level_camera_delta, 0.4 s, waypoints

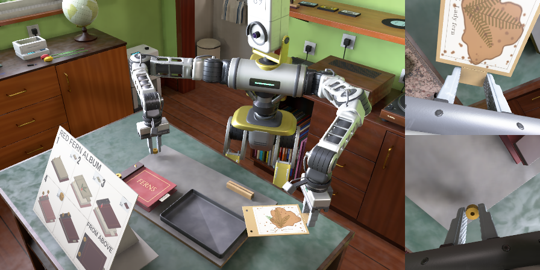R -177 834 1142, 0 100 0, -92 0 -40, 20. L 314 792 757, 0 100 0, -6 0 100, 39. Base. Camera 1718, 0 56 83, 100 -1 0

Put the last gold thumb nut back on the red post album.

R490464480500420500495 L500500500500500500492 B500500500
